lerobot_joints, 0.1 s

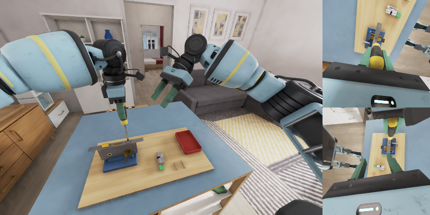R joints 127 38 -76 80 131 -88 128, 525 -124 337, -15 65 -74, 97 23 1, 58. L joints 139 3 -98 58 -67 97 143, 570 11 278, 1 0 -100, -100 1 -1, 29. Torso joints 416. Base. Camera 195 -27 508, 82 -26 -51, -30 -95 0
{"right_j1.pos": 127.0, "right_j2.pos": 38.4, "right_j3.pos": -75.6, "right_j4.pos": 80.4, "right_j5.pos": 130.5, "right_j6.pos": -87.7, "right_j7.pos": 127.6, "right_grip.pos": 53, "left_j1.pos": 139.3, "left_j2.pos": 3.2, "left_j3.pos": -98.5, "left_j4.pos": 57.9, "left_j5.pos": -66.9, "left_j6.pos": 96.6, "left_j7.pos": 143.5, "left_grip.pos": 26, "t1.pos": 416.2, "forward.pos": 0.0, "left.pos": 0.0, "turn_left.pos": 0.0}

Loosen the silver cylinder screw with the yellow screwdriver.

{"right_j1.pos": 127.0, "right_j2.pos": 38.4, "right_j3.pos": -75.7, "right_j4.pos": 80.3, "right_j5.pos": 130.5, "right_j6.pos": -87.7, "right_j7.pos": 127.5, "right_grip.pos": 53, "left_j1.pos": 139.1, "left_j2.pos": 3.4, "left_j3.pos": -98.5, "left_j4.pos": 58.1, "left_j5.pos": -67.0, "left_j6.pos": 96.4, "left_j7.pos": 143.4, "left_grip.pos": 0, "t1.pos": 416.0, "forward.pos": -0.1, "left.pos": 0.0, "turn_left.pos": 0.0}
